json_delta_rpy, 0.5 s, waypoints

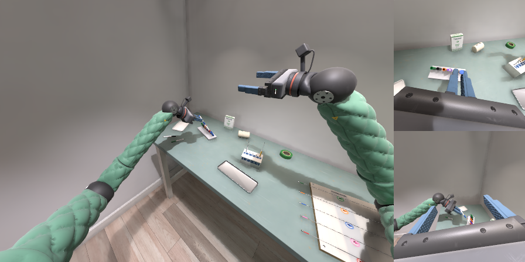R 635 -217 442, 77 63 -10, 64 -73 24, 110. L 868 -46 166, 40 -75 -52, -91 -39 -13, 8. Camera 151 -6 553, 83 -3 -55, -3 -100 0

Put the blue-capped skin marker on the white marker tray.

{"right": {"position": {"x": 0.3, "y": 0.2, "z": -0.1}, "rotation": {"roll": -0.1, "pitch": 0.0, "yaw": 0.0}}, "left": {"position": {"x": 54.6, "y": 55.9, "z": 2.9}, "rotation": {"roll": 33.7, "pitch": -28.2, "yaw": -26.7}, "grip": 0.06}}
